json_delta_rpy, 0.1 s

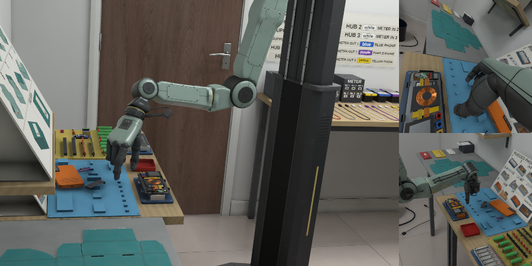R 600 24 70, 0 0 -100, 83 55 0, 51, tips 19 8 149, 20 104 150, 8 53 89, -13 48 79. Camera 1319 1511 705, -53 -80 -29, -85 53 9

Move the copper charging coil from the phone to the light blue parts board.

{"arm": {"grip": 0.46, "thumb": {"thumb_x": -0.2, "thumb_y": -1.3, "thumb_z": 0.0}, "index": {"index_x": -1.0, "index_y": 3.2, "index_z": 0.0}}}
